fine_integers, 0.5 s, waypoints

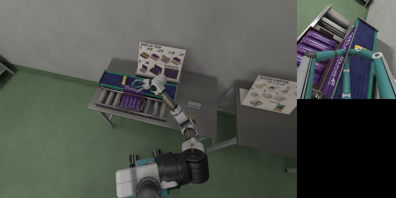R 674 8 151, 36 70 -62, 90 -43 4, 0, tips 0 -7 198, 4 2 199, -4 2 199. Base. Head -10 62. Camera 41 -18 1111, 46 -8 -89, -17 -99 0
67406,795,15067,-20952,-13492,-10409,0,0,-738,19828,360,239,19890,-422,223,19936,0,0,0,-1732,10832

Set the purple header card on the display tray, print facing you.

67292,714,13728,-20938,-13451,-10466,1648,0,698,19280,-1606,-888,18899,1596,-938,18938,-4,-32,4,-1719,10833
